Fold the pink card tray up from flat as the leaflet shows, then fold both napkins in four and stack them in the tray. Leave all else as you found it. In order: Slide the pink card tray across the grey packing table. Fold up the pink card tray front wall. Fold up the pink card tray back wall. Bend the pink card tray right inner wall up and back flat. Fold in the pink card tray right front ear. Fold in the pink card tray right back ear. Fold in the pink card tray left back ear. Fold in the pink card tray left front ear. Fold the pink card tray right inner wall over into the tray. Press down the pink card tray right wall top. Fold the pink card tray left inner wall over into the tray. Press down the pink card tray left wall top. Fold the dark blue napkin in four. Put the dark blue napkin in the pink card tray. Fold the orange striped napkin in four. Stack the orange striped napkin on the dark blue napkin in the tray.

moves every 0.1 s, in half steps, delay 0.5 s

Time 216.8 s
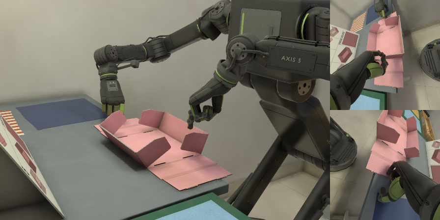C517 R463609558494599515536516408028t516517607i516576607m506544575r490540566l479539559e497559633 L530582471513599492586485451000t533422594i528390621m505460564r490463558l478462555e611533426

L463552549502480512500
L473548539502484510500
L483542525502490506500
L492536512
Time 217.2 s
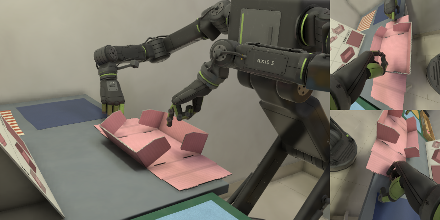C517 R463609558494599515536516408028t516517607i516576607m506544575r490540566l479539559e496559633 L519587484508600497594492466000t533422594i528390621m505460564r490463558l478462555e598537429

L498532504
L500526498
L502524498
Ri499504503 L502520500
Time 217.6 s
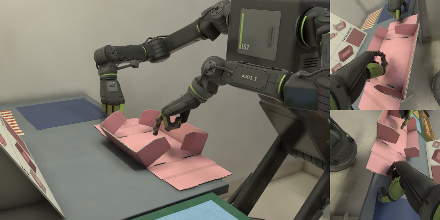C517 R463609558494599515536516408028t516517607i516576607m506544575r490540566l479539559e496559633 L511598493501600500598499478000t533422594i528390621m505460564r490463558l478462555e590548434

L502516500
L502512500
R502508502 L502514500
R502502500504498500500
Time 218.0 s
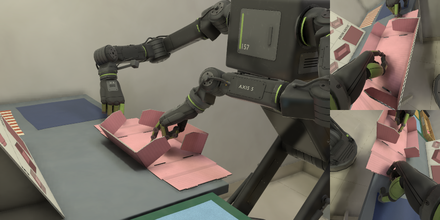C517 R463609558494599515536516408028t516517607i516576607m506544575r490540566l479539559e496559633 L510605494500600500598500479000t533422594i528390621m505460564r490463558l478462555e589552436

R500494496502496500500 Li501501501
R502488494502496500500
R502482494
R504478494i500500499 L504512500
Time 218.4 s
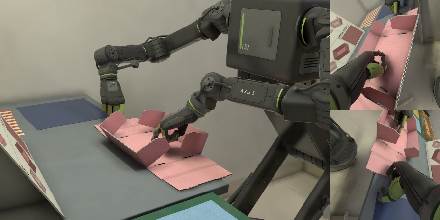C517 R463609558494599515536516408028t516517607i516576608m506544575r490540566l479539559e496559633 L510607494498600501598502479000t533422594i528390621m505460564r490463558l478462555e590554437

R506478494i500498498
R506480492i501497498
R506482490i501497498
R504488494
